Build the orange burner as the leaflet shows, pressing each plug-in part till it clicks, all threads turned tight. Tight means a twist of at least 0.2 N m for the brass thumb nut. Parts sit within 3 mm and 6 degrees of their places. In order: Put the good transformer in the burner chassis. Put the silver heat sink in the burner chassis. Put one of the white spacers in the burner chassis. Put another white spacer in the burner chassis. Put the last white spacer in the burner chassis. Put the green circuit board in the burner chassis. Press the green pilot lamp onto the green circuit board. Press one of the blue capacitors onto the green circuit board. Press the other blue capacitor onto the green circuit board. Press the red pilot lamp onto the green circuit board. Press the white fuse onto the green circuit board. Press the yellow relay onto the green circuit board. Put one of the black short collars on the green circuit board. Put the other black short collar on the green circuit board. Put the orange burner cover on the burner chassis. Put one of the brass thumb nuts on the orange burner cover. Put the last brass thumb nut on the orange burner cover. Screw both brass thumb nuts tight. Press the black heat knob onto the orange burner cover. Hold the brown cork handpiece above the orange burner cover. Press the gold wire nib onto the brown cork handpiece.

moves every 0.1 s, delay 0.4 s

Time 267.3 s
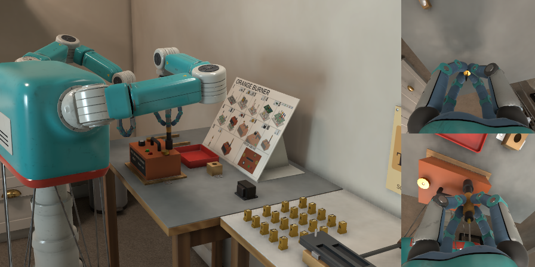C518 R474617645500600497502497400017t500486622i515500622m500517623r484500622e507570583 L429646710500600500578500437005t500508622i510500623m500489623r492500622e369568742

R522488466i501500500e506482458 L525470461
R524500464501500500500 L525470461
R525509464 L526471460
R524514465 L526471461
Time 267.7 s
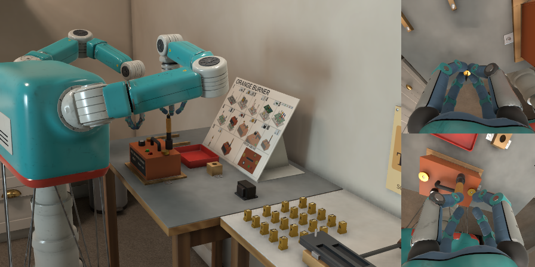C518 R479605638500600498502498400025t500481623i519500623m500520623r481500623e508563574 L441633693500600500578500437005t500508622i510500623m500489623r492500622e385562736

R522517467 L525471461
R518519472501500500500 L525471460
R514519479 L525472460
R508516488 L526472461
